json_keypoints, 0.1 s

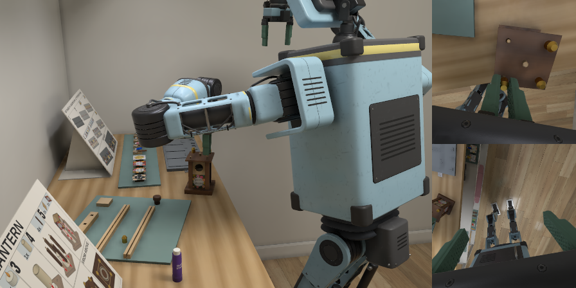R 417 -113 491, 0 0 -100, 0 -100 0, 110. L 345 259 155, 0 1 -100, 64 -77 0, 12. Base. Camera -634 963 578, 76 -57 -31, -60 -80 1
{"right": {"points": [416.7, -113.1, 610.7, 417.1, -48.0, 490.8, 416.9, -178.0, 490.7]}, "left": {"points": [344.3, 258.0, 275.1, 355.2, 246.4, 155.0, 334.5, 271.2, 155.1]}, "base": [0.0, 0.0, 0.000]}

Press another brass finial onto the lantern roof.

{"right": {"points": [416.9, -113.3, 610.6, 417.2, -48.2, 490.7, 417.1, -178.2, 490.6]}, "left": {"points": [344.3, 258.1, 269.1, 351.2, 251.1, 149.0, 338.4, 266.5, 149.1]}, "base": [-0.1, 0.0, 0.000]}
